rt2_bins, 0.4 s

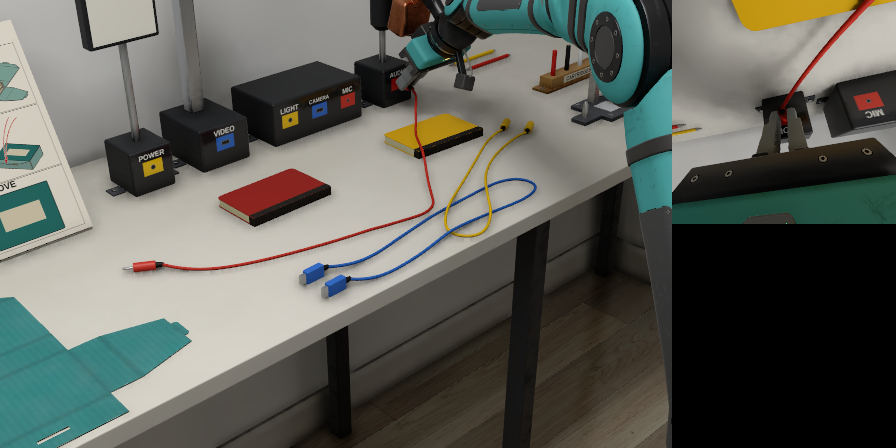R 999 -360 50, 69 5 -72, -8 100 0, 11. Camera -159 627 600, 72 -51 -48, -59 -80 -3

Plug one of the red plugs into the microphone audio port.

0 127 128 128 128 127 127 183
